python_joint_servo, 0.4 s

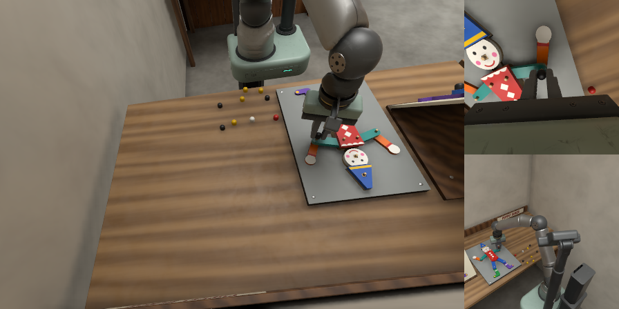R joints 15 29 32 99 -18 57 -136, 550 85 58, 0 0 -100, -34 -94 0, 15. Torso joints 382. Camera 853 -127 517, -51 -3 -86, 10 99 -9
arm.servo_j([0.257, 0.515, 0.557, 1.724, -0.311, 0.996, -2.377])
arm.gripper.move(0.015)
torso.move(0.382)

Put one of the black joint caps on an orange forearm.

arm.servo_j([0.253, 0.528, 0.551, 1.735, -0.319, 0.974, -2.370])
arm.gripper.move(0.000)
